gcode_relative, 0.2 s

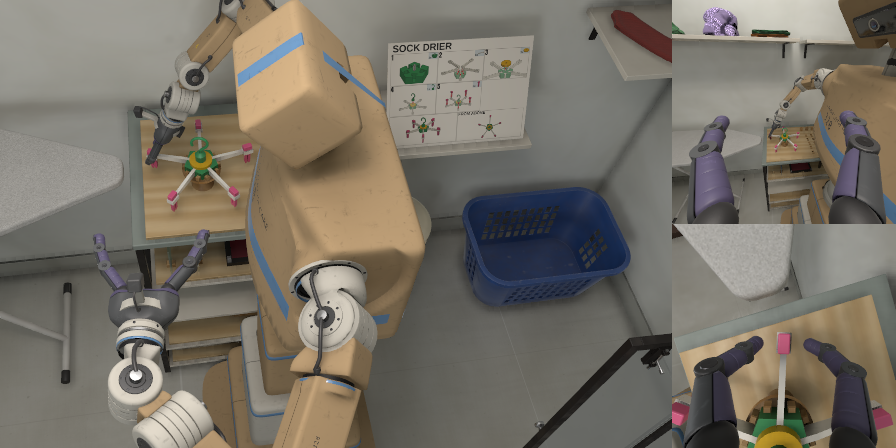R 304 -527 107, 38 -14 -91, -33 -94 0, 47, tips 0 -32 146, 0 31 146. L 275 126 672, -12 -99 -7, -99 12 6, 126, tips 0 75 146, 0 -74 147. Base. Camera 203 727 1567, -18 -54 -82, -98 19 9

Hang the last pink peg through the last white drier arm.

T1 G91 G1 X0.0 Y0.0 Z0.0 A0.0 B0.0 C0.0 S49.9
T1 M100 (index) 0.0 -1.1 0.2
